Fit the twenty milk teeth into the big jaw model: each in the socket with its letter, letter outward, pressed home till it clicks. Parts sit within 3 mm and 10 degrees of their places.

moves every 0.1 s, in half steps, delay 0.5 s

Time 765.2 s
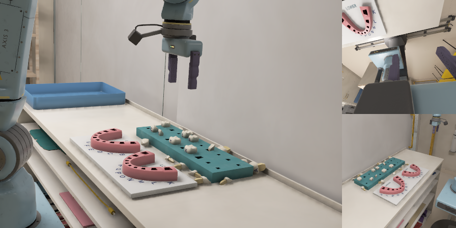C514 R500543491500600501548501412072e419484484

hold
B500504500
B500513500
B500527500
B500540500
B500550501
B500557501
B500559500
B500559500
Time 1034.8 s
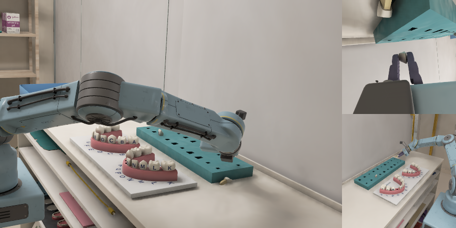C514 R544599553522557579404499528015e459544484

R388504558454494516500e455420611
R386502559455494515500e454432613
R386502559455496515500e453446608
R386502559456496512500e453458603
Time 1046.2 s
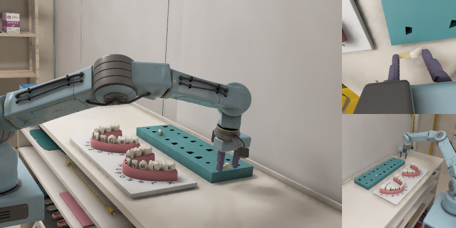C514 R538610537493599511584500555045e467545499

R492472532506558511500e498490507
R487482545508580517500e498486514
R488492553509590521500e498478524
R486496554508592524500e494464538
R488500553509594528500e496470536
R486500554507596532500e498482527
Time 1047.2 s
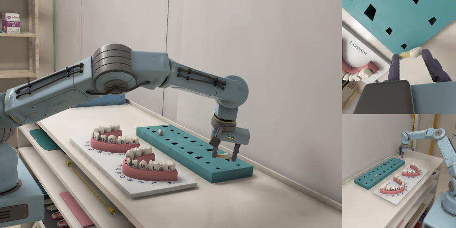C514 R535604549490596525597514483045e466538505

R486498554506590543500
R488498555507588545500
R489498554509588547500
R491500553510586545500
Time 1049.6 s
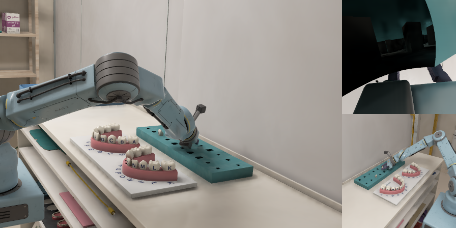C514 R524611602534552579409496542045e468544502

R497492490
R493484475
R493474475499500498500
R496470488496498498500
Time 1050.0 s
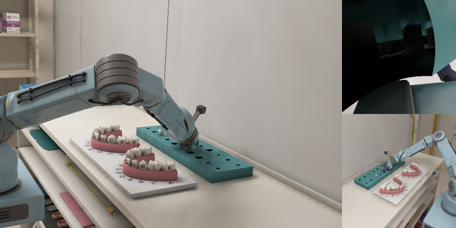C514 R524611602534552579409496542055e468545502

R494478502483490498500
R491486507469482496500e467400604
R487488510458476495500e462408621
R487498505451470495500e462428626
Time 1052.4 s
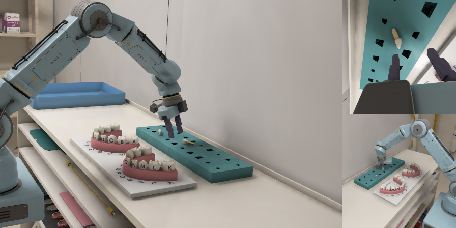C514 R511605607535593488460503408055e438512572

hold
hold
hold
hold
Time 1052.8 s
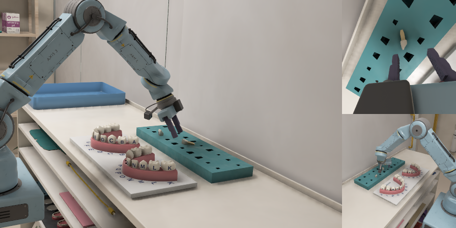C514 R512605607546588487472501404055e436512574

R501500502499500498467
hold
R500500500500500500500
hold
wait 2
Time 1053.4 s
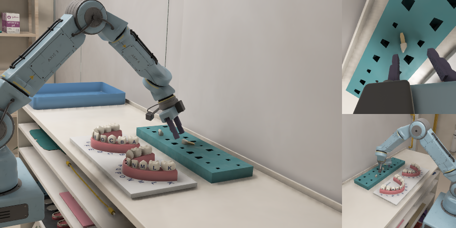C514 R513606607545588487472501404055e437512574

R503506498
R507518492500498500500
R510524490
R511524491
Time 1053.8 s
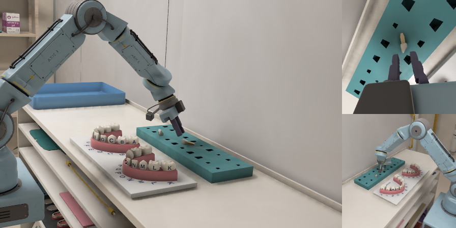C514 R513606607546588487472500404022e437512575

R509520495
R508516497
R506510498
hold
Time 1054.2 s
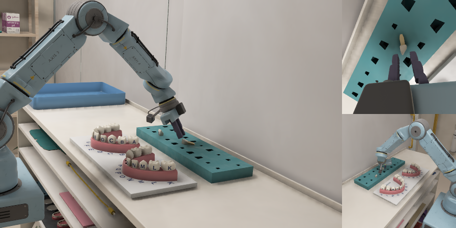C514 R514609605546588487472500404022e438514575

hold
hold
R500500500500498500478
hold
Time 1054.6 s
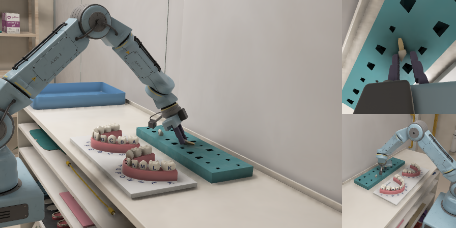C514 R516612605546588487472500404022e440516576

hold
hold
hold
hold
R500488500
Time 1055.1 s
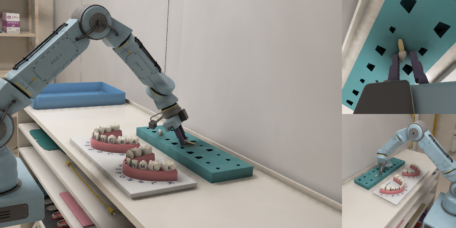C514 R516612605546588487473500404020e440516576

R500468500
R494452492493496501500
R483448478481484505500
R470458458466468512500
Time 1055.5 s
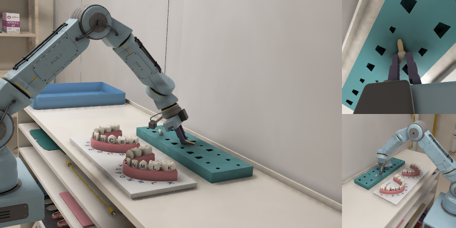C514 R516612604546588488473500404014e440516576

R454480435451452518500
R444496422441442526500
R439498416438440531500
R439498413437438537500
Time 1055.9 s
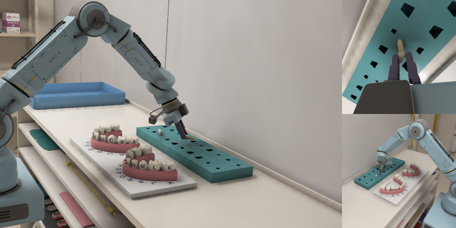C514 R515605603546588485476497403014e437511573

R439500413438440541500
R438498414439440542500
R438498414440442547500
R438498414441444551500
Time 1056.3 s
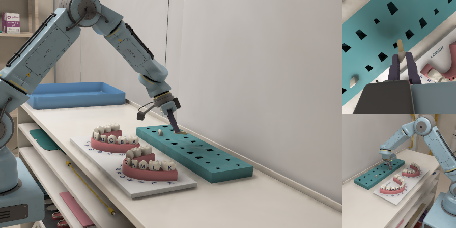C514 R507601592542586472509466406014e433506569

R438498414443446557500
R440496420448452556500e492490486
R445496424452456555500
R453498433460464549500
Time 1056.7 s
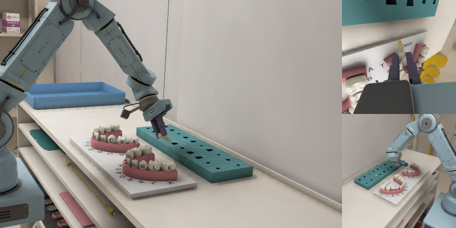C514 R493601573535580452559441445014e428502565

R459498448468472540500
R470502462475480533500
R482504476484488522500
R490506487491494512500
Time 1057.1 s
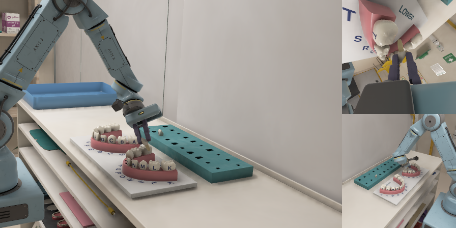C514 R480600555529569433592460498014e425499563

hold
hold
hold
hold
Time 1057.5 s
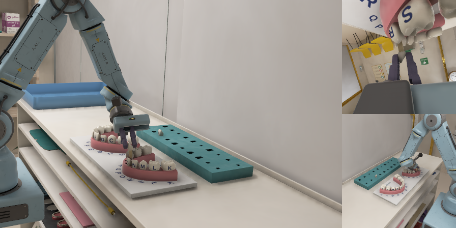C514 R471600542524558422596496527014e425499562

hold
R502506499500502500500
R502514499500506500500
R502518499
R500520500
R499520498
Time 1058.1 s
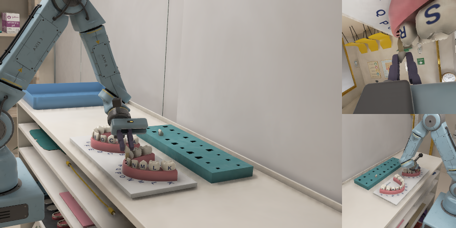C514 R470600541524557421596500529014e425499563

R500520500
R500520500
R499522498
R500520497
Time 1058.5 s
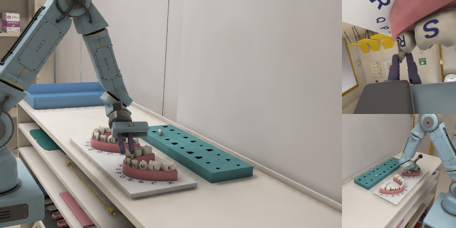C514 R470604541521557421597500526014e428501564

R501516494
hold
hold
R502508496
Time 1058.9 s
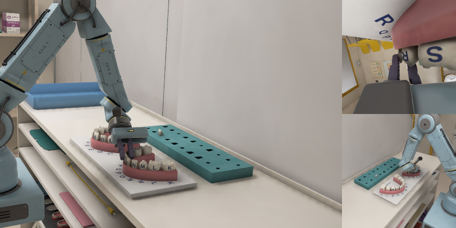C514 R470608541522557421597500526014e431504566

R500504497
R500500497
R500496497
hold
hold
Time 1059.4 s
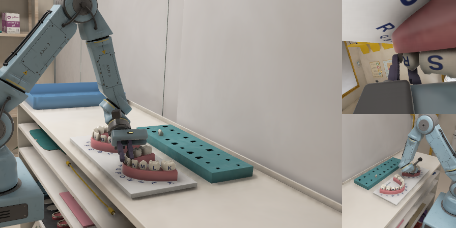C514 R470608541523556420596498526014e431504567

R500494500497500500514
hold
R502496499500500500500
R502500499
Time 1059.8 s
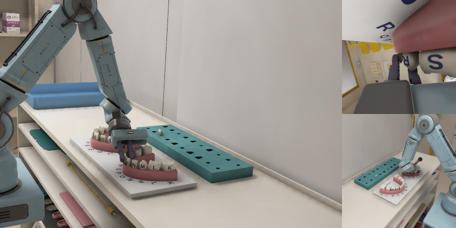C514 R470608541522557421597499526014e431504566

R501498502
R495488514
R492476529
R497466538504498502500
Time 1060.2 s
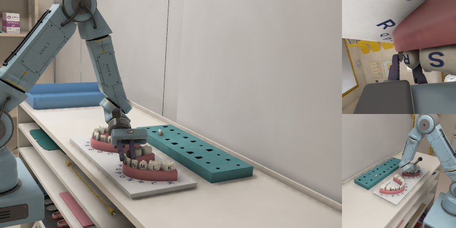C514 R470608541522557421597499526026e431504566

R507460545512498506500
R521472570524496512500
R533488601532494515500
R541500623538492519500
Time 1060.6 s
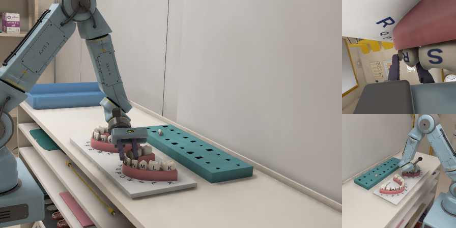C514 R470606543522557421597499526028e428502566

R539504627540492519500
R541506630543492520500
R541508630545490518500
R542508632545490515500
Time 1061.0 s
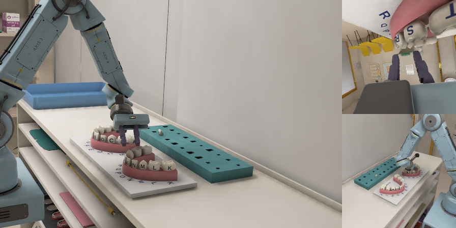C514 R472599556520568429596502529028e424499563

R541506630544490514500
R537508621541490514500
R532510609538492513500
R527514590531494511500
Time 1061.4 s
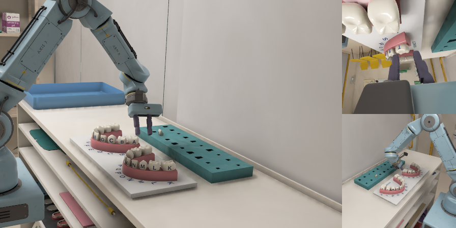C514 R481600584512588454593506536028e431503564

R521520570523494507500
R515526545515496503500
R508526519508500501500
R502518506
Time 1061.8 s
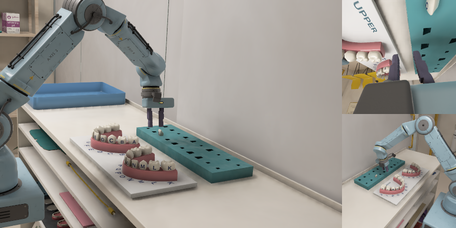C514 R489601611504599484590503544028e441511566

R501506502503500500500
hold
R500500500500500500500
hold
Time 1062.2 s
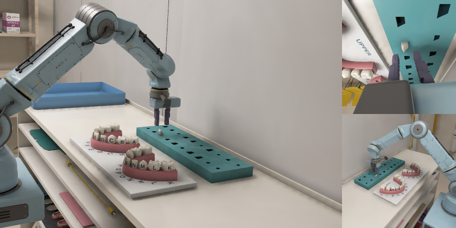C514 R492605624500600498588501548028e447518568

R500502500
hold
hold
R500516500
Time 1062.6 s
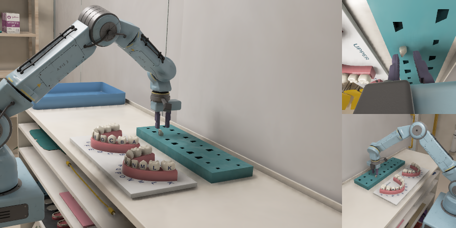C514 R493607624500600500588500548028e447518568

R502530499
R502532499
R503520500
R501510502
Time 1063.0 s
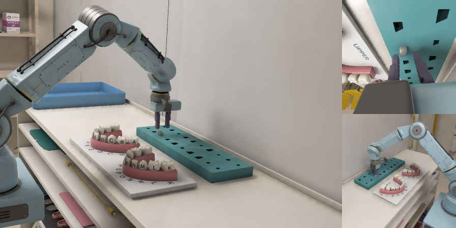C514 R493607624500600500588500548028e447518568

hold
hold
hold
R500500500500500500472
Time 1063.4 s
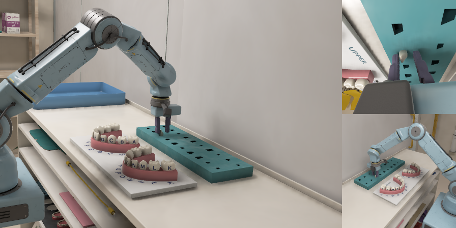C514 R493612624500600500588500548028e449520569

hold
hold
hold
hold
hold
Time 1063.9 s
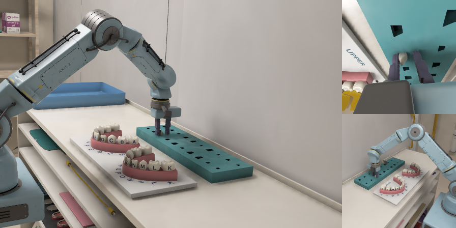C514 R493613624500600500588500548028e449521569

R500498500
R500480500
R500462500
R499458498
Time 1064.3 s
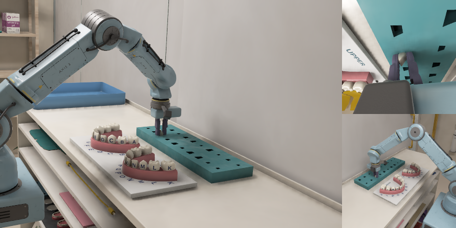C514 R493613625500600500588500548015e449521569

R500462497
R497452487498502501500
R489440470498506501500
R479436438500514500500
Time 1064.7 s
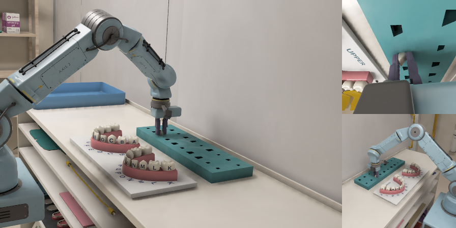C514 R493611625500600500588500548015e449520569

R473446407500522500500
R467464389500526500500
R463480384500526500500
R463492382500526503500
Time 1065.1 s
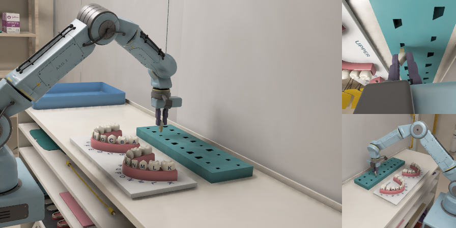C514 R493600623499600499588501547015e444513565

R463496382500526503500
R463500382500526500500
R463502384500526500500
R467506389498524501500
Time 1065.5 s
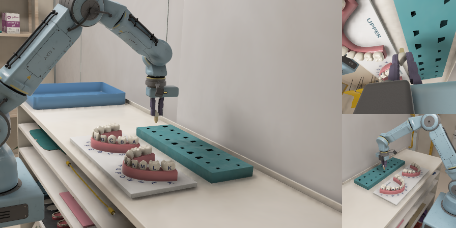C514 R486590602500600500595500532015e432500551

R470510399498522501500
R473516410500520500500
R476524420500518500500
R482536438498514501500
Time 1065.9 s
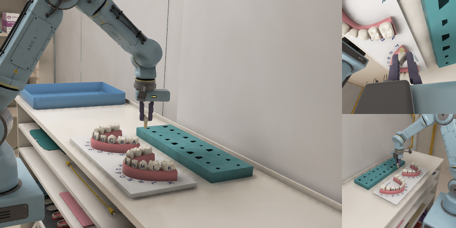C514 R479590580500600500599500515015e423493542

R487542457497510500500
R493538478
R495528491500502500500
R499516498
